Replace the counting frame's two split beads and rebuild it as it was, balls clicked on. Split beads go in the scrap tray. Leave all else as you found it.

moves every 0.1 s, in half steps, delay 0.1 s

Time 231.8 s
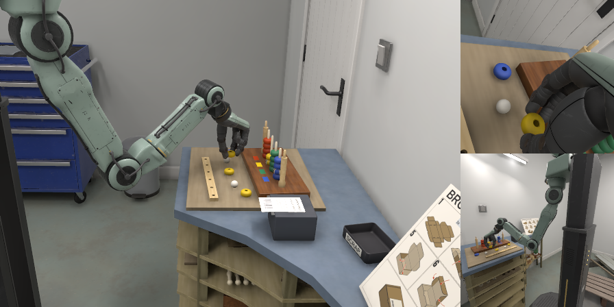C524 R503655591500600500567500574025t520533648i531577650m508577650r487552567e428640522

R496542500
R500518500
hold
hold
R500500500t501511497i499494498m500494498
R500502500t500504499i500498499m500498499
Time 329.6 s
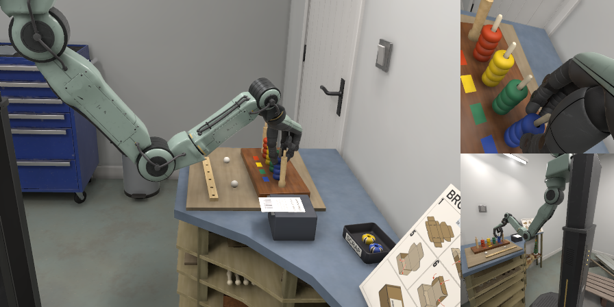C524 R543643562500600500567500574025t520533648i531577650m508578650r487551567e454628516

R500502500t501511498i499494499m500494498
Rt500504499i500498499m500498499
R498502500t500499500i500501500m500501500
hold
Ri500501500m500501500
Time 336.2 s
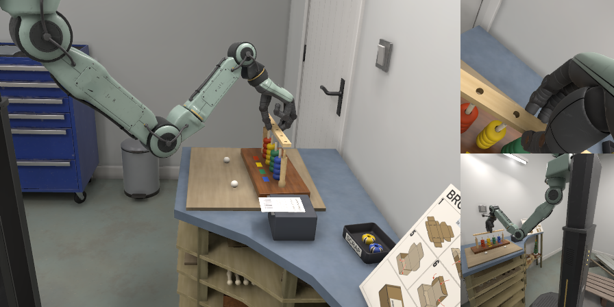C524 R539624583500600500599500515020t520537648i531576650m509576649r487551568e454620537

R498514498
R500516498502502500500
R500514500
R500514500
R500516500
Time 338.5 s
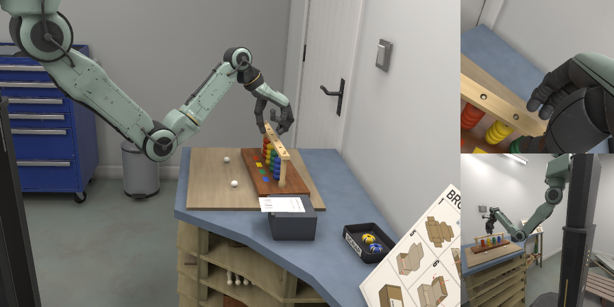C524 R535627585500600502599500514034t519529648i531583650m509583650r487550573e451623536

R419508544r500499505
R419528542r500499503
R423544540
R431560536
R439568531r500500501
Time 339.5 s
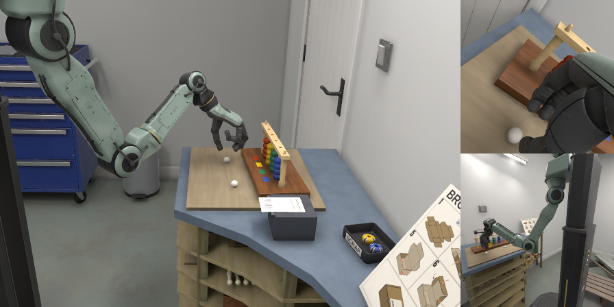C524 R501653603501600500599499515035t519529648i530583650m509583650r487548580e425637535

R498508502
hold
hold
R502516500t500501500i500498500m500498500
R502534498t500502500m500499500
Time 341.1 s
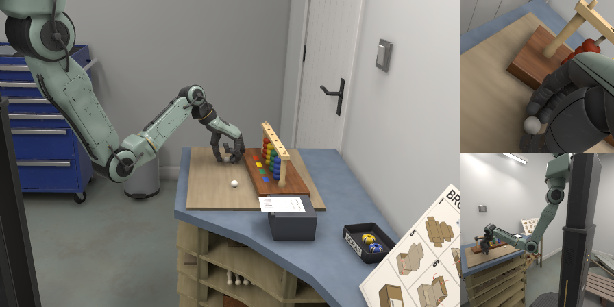C524 R501663603500600500599500515026t520533649i530578650m508578650r487548580e421639532

R502502500t500507500i500495500m500494500
Rt500508499i500494500m500494499
Rt500504499i500499500m500499499
Rt501510497i500497498m500497498r500500499
Rt501515495i499495497m500495497r500500496
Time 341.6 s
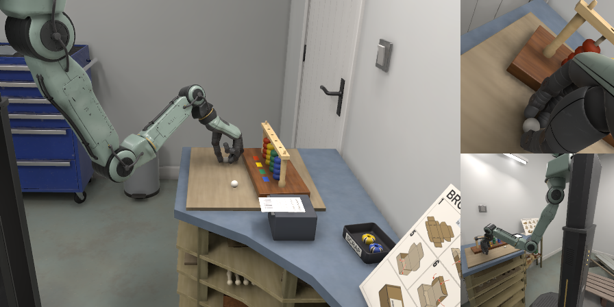C524 R501663603500600500599500515016t519536650i531572651m508570650r487548580e422639532

R502498500t501518495i499492498m500492497
R504476502i498492498r500500496
R510448506r500500497
R524424509r500500497
R536410513r500500497
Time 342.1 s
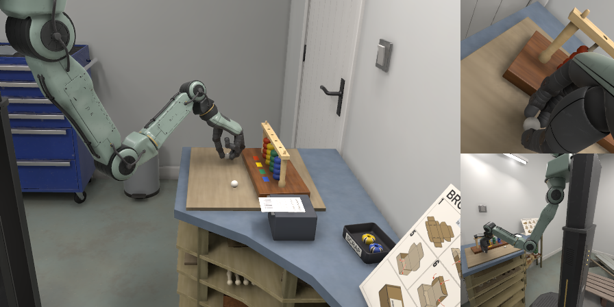C524 R502658603500600500599500515014t520538649i531572650m508570650r487549575e423637534

R546406519r500501497
R550410521
R557412523r500501497
R565416523
R573432526
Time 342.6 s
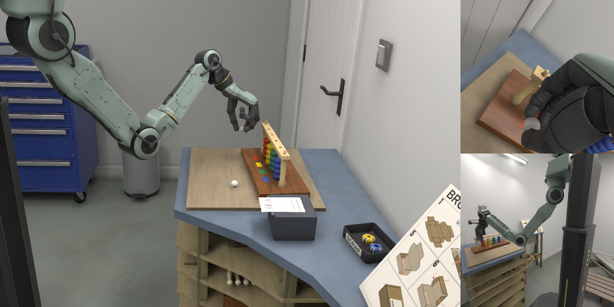C524 R513635608500600500599500515014t520538649i530572650m508570650r487549571e439625547

R579450528r500501498
R569484524
R548514517
R524516509
R506506502
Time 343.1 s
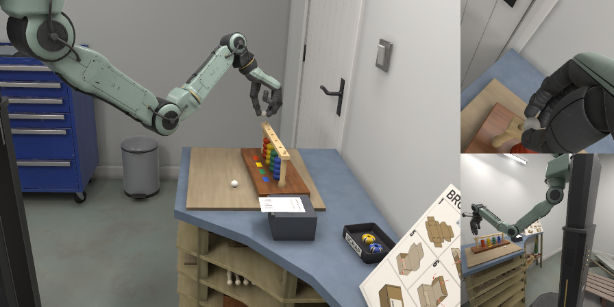C524 R533623615499600500599501515014t520538649i531572650m508570650r487551567e452610555

R498502500
R500502498
R500502500
hold
R498502502
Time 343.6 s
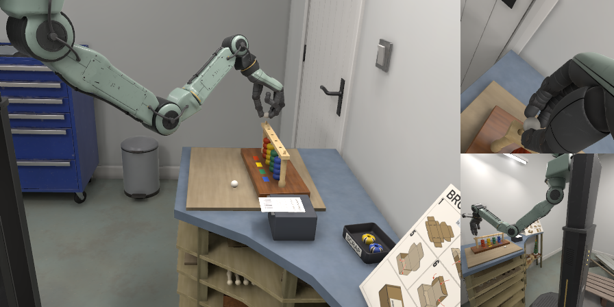C524 R534624615500600500599500515014t520538649i530572650m508570650r487551567e452610554

hold
hold
hold
R500510498t502525491i498487495m499488494r500501501
R500518498t503536485i497481492m499483491
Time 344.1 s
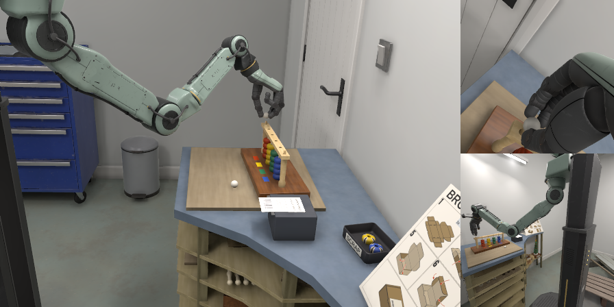C524 R534625616500600500599500515013t520538649i530572650m508570650r487551567e452610554

R500520498m499483491r500501500
R500518500500502500500t504537484i497481492m499482491
R500516500
R498518500
R498518502
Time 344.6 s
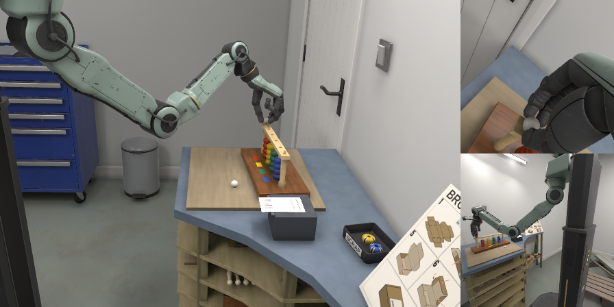C524 R534630615500600500599500514012t520539649i532571650m510570649r487552568e451612553

R498518502
R498526502
R498532502498498502500
R498538502t505538483i496483493
R498544502
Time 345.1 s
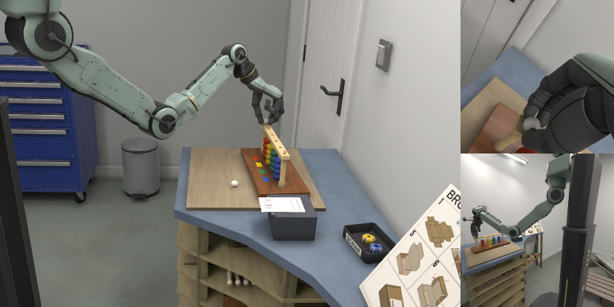C524 R534631615501600501599498515012t519539649i532570649m510570649r487552568e450613553

R496542502
R496542502
hold
hold
R496530502
R496518502
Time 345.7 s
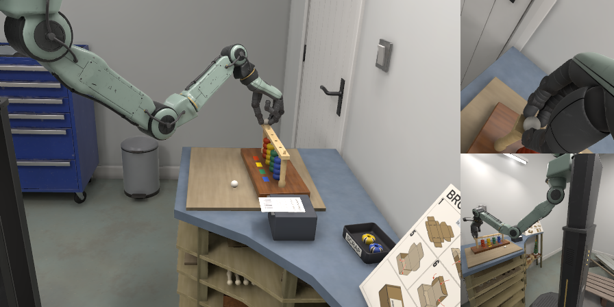C524 R534631615502600501599498515012t519539648i532570649m510570649r487552568e450613552

R498508502
R496498502
R496496502
hold
R498498500
hold
Rt503529489i496487495m497486494
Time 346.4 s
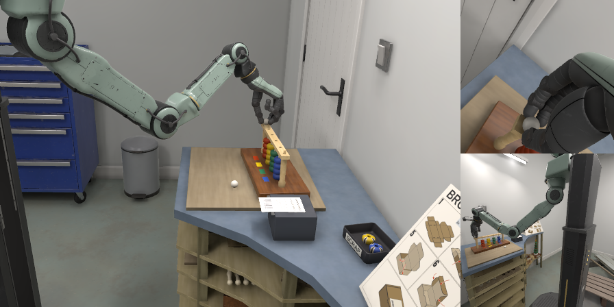C524 R534630615500600500599500515012t520539648i532570649m511570649r487552568e450613553

R498500502t501510497i499496498m499495498
R498502502t500499500i501500500m501500500
R498502500i501500500m501501500
Ri500501500
Rt500500499m500501500
Rt500498500i499503500m500503500
R498502502t500494500i499507500m500508500r500499503
R498498502t500493500i499510500m500511499r500499506
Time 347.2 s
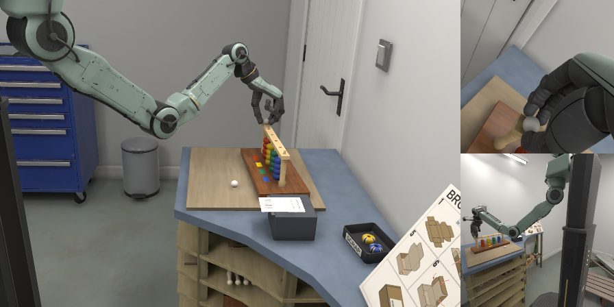C524 R534630615500600500599500515018t520536648i533574649m511573650r487552568e450613553

R498476500t500496500i498507500m498510499r500499506
R498456494i499502500m498503500r500499506
R489458470r500498505
R477472442m499497500r500498505
R464490419m499498500
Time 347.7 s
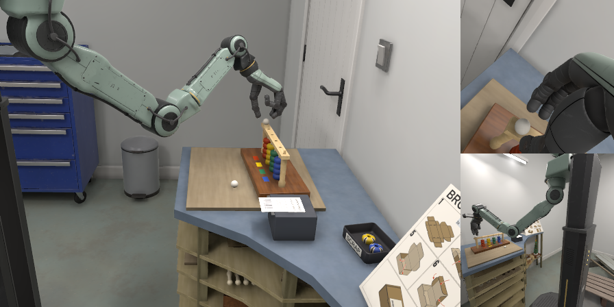C524 R533624613500600500599500515033t519530648i531582649m509583649r487550576e451612553

R456504403
R454518401
R456530403
R458542405
R460552407
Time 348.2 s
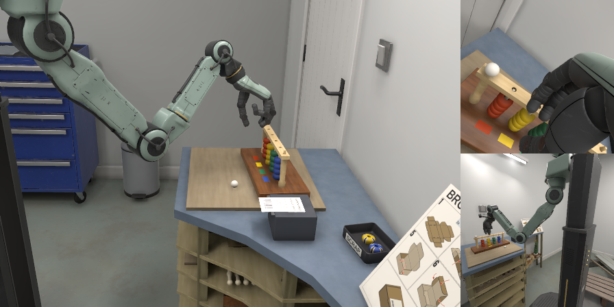C524 R521625588501600500599499515031t519531648i531581649m508581649r487548579e443627538

R460562415
R462568421
R466576429
R471582437
R477572450
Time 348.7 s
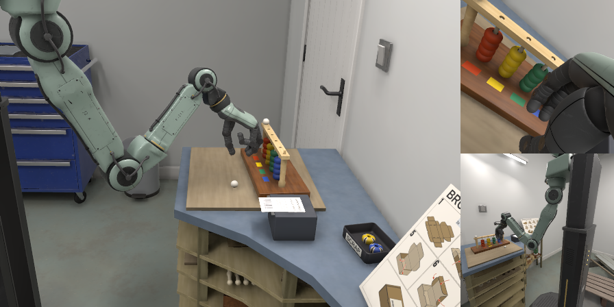C524 R512640567500600500599500515031t519531648i531581649m508581649r487548579e427641520

R485556466
R494532484
R498510496
hold
hold
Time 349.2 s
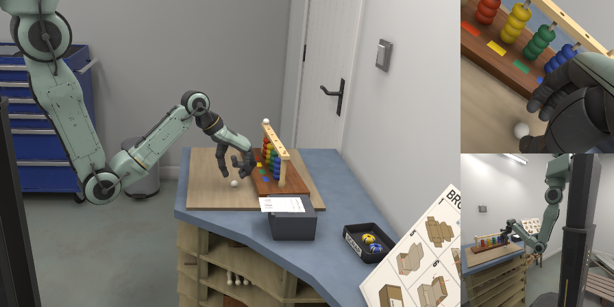C524 R507655557500600500599500515031t519531648i531581649m508581649r487548579e416645511

hold
hold
R502498500
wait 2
R498500500
hold
